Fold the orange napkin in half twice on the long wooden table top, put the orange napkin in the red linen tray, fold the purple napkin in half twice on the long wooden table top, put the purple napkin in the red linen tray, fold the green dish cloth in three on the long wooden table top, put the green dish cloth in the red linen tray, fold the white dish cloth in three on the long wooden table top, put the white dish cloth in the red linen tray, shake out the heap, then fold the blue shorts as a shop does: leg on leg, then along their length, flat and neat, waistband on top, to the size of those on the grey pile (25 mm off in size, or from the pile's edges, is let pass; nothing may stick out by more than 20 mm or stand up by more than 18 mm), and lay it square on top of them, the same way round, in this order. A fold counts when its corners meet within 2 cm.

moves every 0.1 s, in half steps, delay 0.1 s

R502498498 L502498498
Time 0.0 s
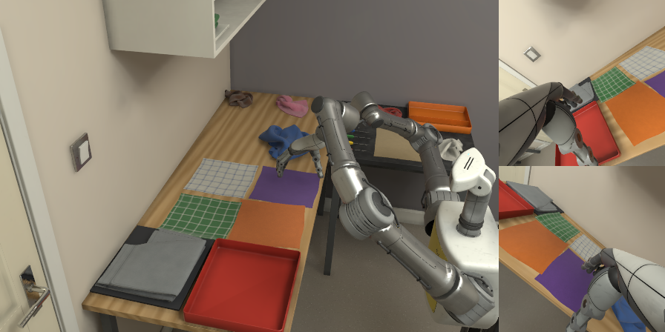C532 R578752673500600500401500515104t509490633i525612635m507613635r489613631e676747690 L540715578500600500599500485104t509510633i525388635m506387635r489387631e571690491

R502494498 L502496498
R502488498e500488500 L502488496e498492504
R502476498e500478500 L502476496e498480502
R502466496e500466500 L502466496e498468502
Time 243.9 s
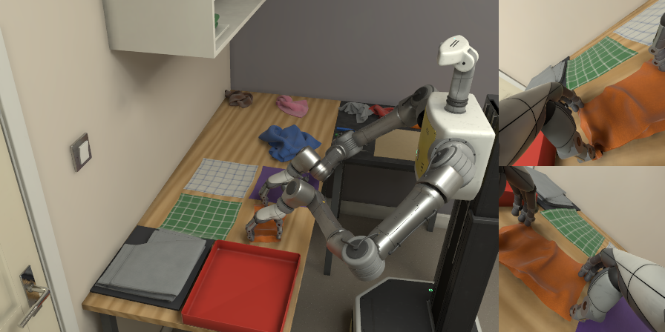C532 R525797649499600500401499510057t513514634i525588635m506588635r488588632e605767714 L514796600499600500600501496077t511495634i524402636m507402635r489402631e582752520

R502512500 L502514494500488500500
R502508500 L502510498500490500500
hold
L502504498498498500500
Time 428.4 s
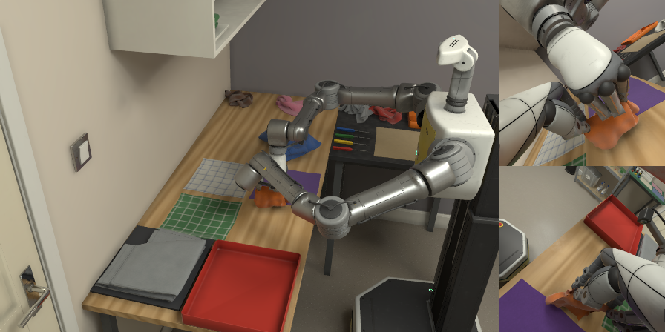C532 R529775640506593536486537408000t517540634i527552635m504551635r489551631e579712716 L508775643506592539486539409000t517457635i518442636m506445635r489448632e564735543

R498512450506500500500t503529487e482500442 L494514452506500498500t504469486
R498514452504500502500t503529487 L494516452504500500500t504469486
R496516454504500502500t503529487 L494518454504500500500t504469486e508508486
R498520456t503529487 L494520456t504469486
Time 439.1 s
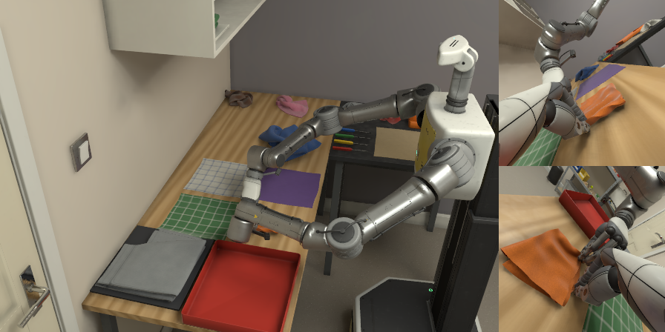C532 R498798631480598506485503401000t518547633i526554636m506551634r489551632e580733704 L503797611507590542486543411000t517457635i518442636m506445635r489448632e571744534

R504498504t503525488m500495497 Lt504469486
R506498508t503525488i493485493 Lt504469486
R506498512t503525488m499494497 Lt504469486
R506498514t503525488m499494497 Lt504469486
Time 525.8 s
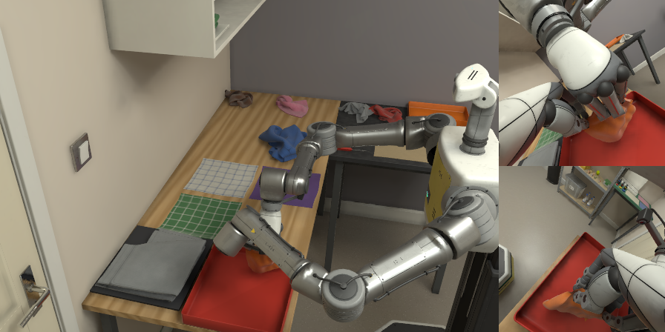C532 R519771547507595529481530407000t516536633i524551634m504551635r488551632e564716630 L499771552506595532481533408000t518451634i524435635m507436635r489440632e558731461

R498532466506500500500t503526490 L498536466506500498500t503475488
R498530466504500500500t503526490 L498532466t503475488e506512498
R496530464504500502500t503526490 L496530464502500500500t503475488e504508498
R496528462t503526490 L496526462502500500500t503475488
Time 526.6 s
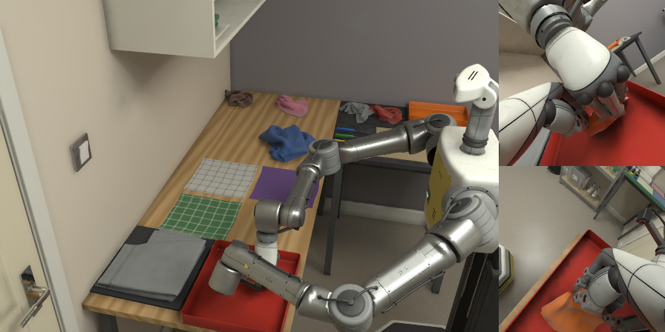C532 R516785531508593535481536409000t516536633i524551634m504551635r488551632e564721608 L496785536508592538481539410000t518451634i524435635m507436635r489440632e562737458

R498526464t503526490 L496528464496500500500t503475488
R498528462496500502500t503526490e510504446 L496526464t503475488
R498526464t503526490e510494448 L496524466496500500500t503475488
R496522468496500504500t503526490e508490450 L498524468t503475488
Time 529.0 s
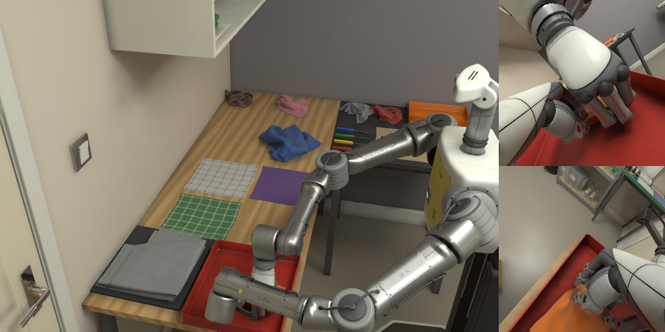C532 R513796517507594533480533408024t515530634i525569636m506570636r488571632e568720591 L494796521507593535481536409026t516468634i525427635m507426635r489429631e563739458

Rt499495500i500507499m500507499 Lm500498500
Ri500504500m500501500 Lt499505501
Rt500501500i500500501m500499500 Lr500499500
Lt499505501
R502496502e502492490 L502498502
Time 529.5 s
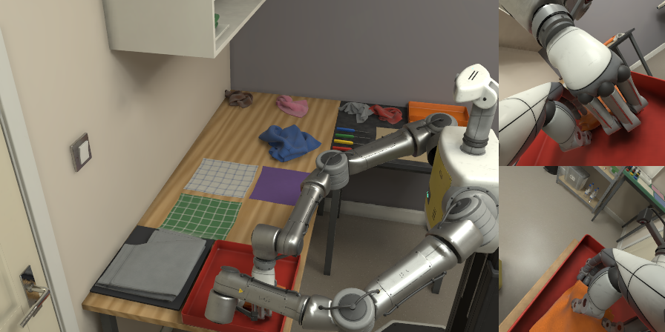C532 R514796517506594533480533408035t514525634i525576635m506576635r488577631e568720591 L494796521507593535481536409032t515472634i525424635m507424635r489424631e563739458

R502494502e502486492 L502496502t499505501
R504490504e498486492 L502494500t499505501
R504488504e500490494 L504490500t499505501
R504486502i500499500 L504486502
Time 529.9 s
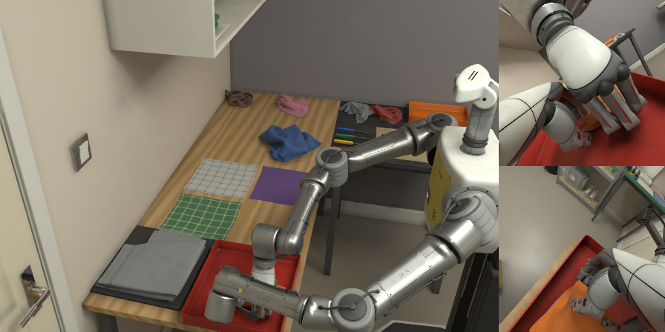C532 R513795517506594533480533408035t514525634i525576635m506576635r488577631e567717591 L494795521507593535481536409037t514477635i525424635m507424635r489424631e563739458

R504482502 L504480502t500499500
R504476502 L502476502t501497499
R504472502 L502472502
R504472502 L502472502
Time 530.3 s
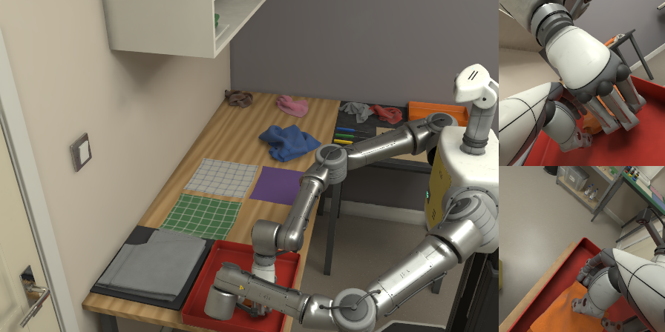C532 R514790517506594533480533408034t514525634i525576635m506576635r488577631e566715592 L494791521507593535481536409035t514475634i525424635m507424635r489424631e563737456

R504482504 L504480502
R502492504
hold
hold
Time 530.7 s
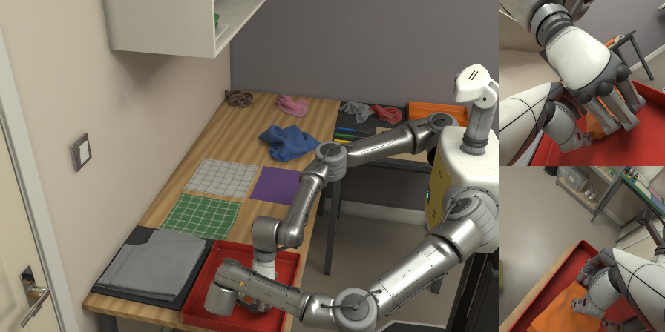C532 R513788517506594533480533408034t514525634i525576635m506576635r488577631e566713593 L494788522507593535481536409035t514475634i525424635m507424635r489424631e563736456

R506490510496502500500 L502494500
R510480520492506502500 L500490500498498500500
R512470532486510504500 L498484500496498500500
R514464538484512504500 L498480498494496502500
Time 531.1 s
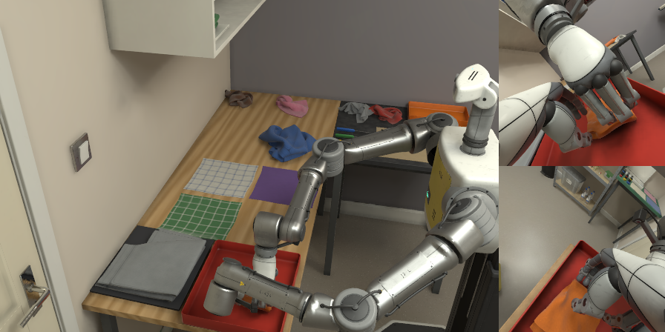C532 R515785520506596527476528407034t514525634i525576635m506576635r488577631e563712603 L493787521507594534482535408035t514475634i525424635m507424635r489424631e563735455

R512468544482516504500e490486586 L496476496494496502500e492482498
R510478542482518504500 L494476496494496500500e492480502
R508490540486522504500 L492476496496496500500e492480504
R504498538492524504500 L492478496494496502500e492486504
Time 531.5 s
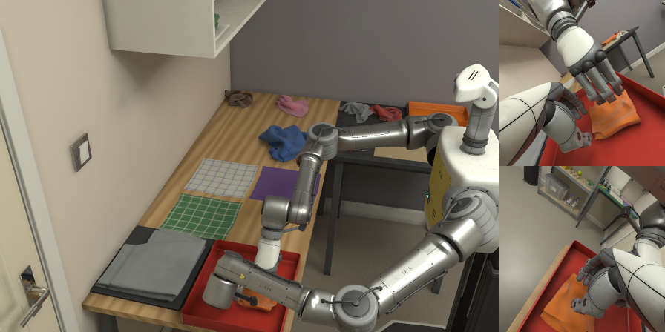C532 R516780528505599515463516408034t514525634i525576635m506576635r488577631e562709621 L491783520506595530484531406035t514475634i525424635m507424635r489424631e562731454

R500500538494526504500 L492480496494496502500e492488506
R496500536494526504500 L492482498494496502500
R492502536492526504500 L492484498494496502500
R490504536494526504500 L492486498494496500500
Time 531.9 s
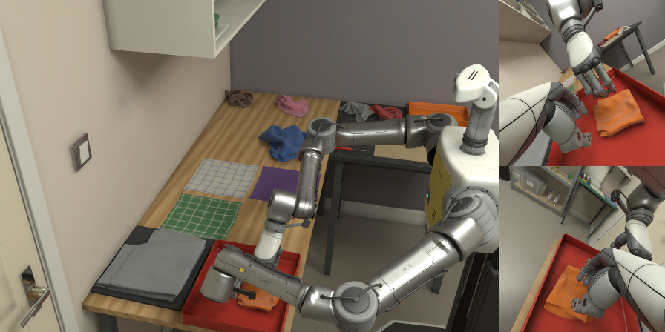C532 R515781536504599509445510417034t514525634i525576635m506576635r488577631e563711632 L489779519504596526487526404035t514475634i525424635m507424635r489423631e562728453

R486502534494526504500 L490488496496496500500
R486502530494526504500 L488490496496494500500
R484504528494526504500 L488492496496494502500
R484504528494528504500 L488492496496494502500
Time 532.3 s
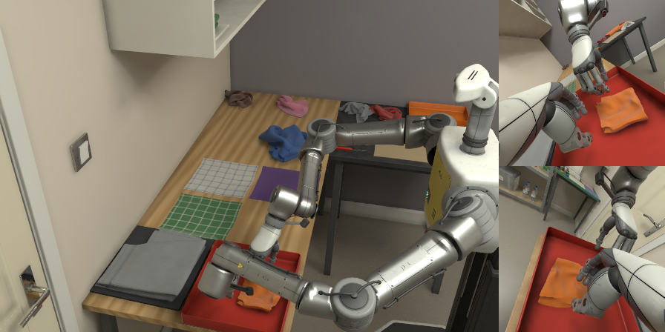C532 R511782542503600504430505429034t514525634i525576635m506576635r488577631e565716638 L486778518503597523490523403035t514475634i525424635m507424635r489423631e561727454

R484504524494528506500 L486492496498494500500
R484506522494526506500 L486492496498494500500
R480506520496526504500 L486492496496496500500
R480506518498526502500 L484494496496494502500
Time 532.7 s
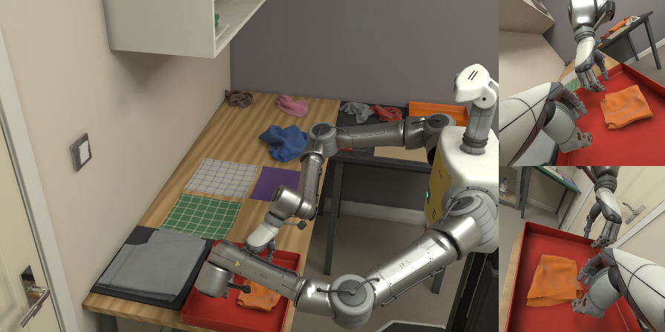C532 R507783546500600500417500444034t514525634i525576635m506576635r488577631e567721641 L482777516502598521494521403035t514475634i525424635m507424635r489423631e559725456

R478506516500528502500 L482494498496494502500
R478508514500528502500e498508484 L482494496496494500500
R474510514500526502500e498510480 L482494496498494500500
R472510514500526502500 L482494496498494502500
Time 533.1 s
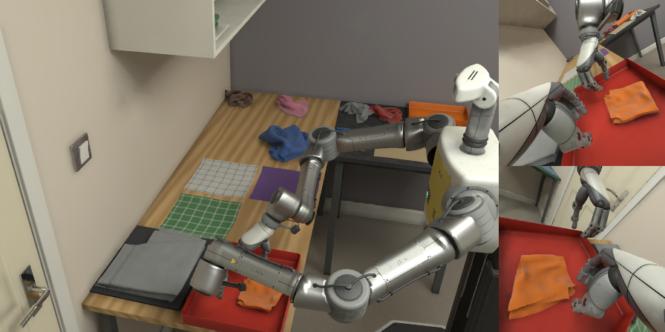C532 R501785549499600499408499462034t514525634i525576635m506576635r488577631e567724639 L478776515501598520499520402035t514475634i525424635m507424635r489423631e557724459

R474510512500526500500 L482494498496496502500
R478508508500522502500 L484496498496496500500
R482506508500518502500 L488498498498496500500
R488504506500512502500 L492496500
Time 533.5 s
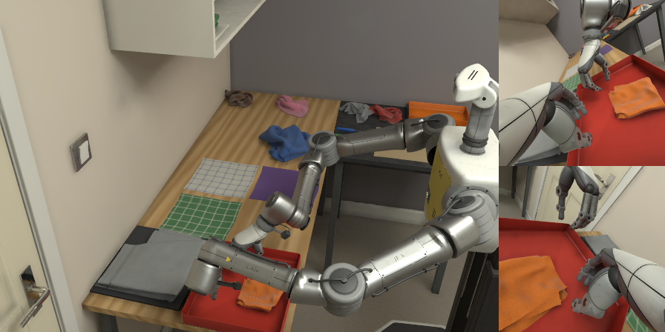C532 R496788551499600499403499478034t514525634i525576635m506576635r488577631e567727635 L473776514500598518502518402035t514475634i525424635m507424635r489423631e555723463

R494500502
R500498502500502500500
L504498500
hold
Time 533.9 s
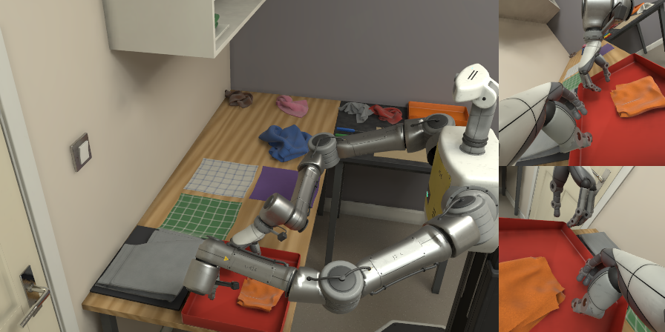C532 R495788551499600499402499481034t514525634i525576635m506576635r488577631e567727634 L473776514500598518502518402035t514475634i525424635m507424635r489423631e555722463

hold
R502496502500496502500
R500494504498490504500
R500492506498484506500
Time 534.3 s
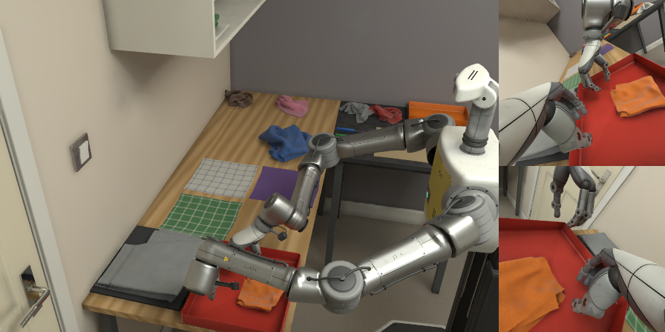C532 R495788552498600499403497477034t514525634i525576635m506576635r488577631e567727635 L473776514500598518502518402035t514475634i525424635m507424635r489423631e555722463

R498490506496482506500
R498488506494478508500
R498488506494474508500
R498488506494472508500
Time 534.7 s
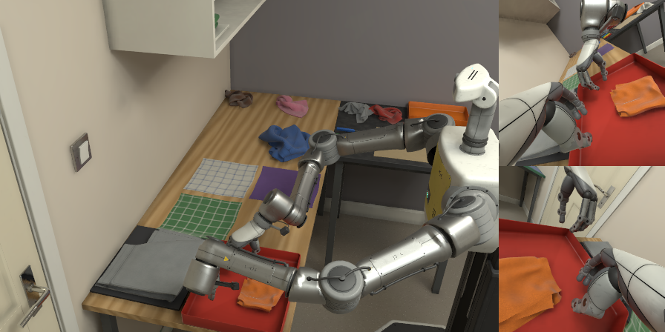C532 R494786552493600495408491462034t514525634i525576635m506576635r488577631e568727640 L473776514500598518502518402035t514475634i525424635m507424635r489423631e555722463

R496488506494474508500e502486522
R496488506494474508500
R496488506494474508500
R498490506494474508500
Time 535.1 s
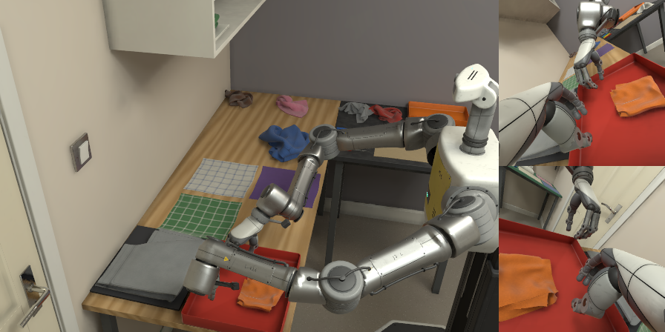C532 R492784553488599490418485445034t514525634i525576635m506576635r488577631e569724645 L473776514500598518502518402035t514475634i525424635m507424635r489423631e555723463

R498490506494474508500
R496492506494474508500
R496494504494472508500
R498494504494474508500
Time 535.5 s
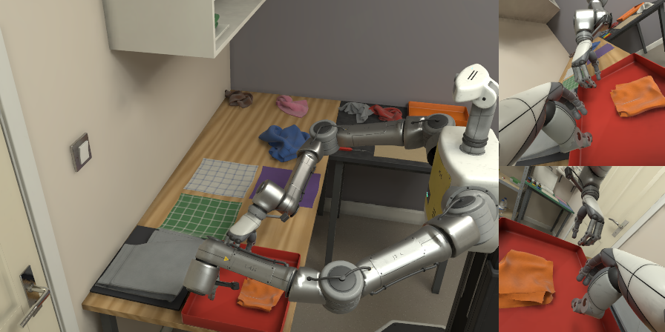C532 R491782553485597483432478431034t514525634i525576635m506576635r488577631e569721648 L473776514500598518502518402035t514475634i525424635m507424635r489423631e555723463

R498494506492476508500
R498496506486480510500
R496496506480482512500
R498500506478484510500
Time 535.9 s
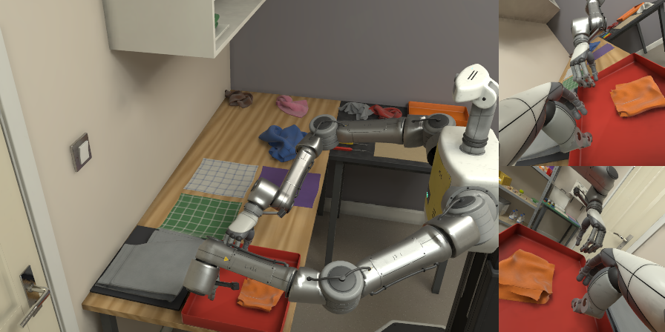C532 R490782554481594472445466423034t514525634i525576635m506576635r488577631e569718650 L473776514500598518502518402035t514475634i525424635m507424635r489423631e555723463

R498498506478484510500
R500498504478484510500
R498498504478486510500
R498498504478486510500
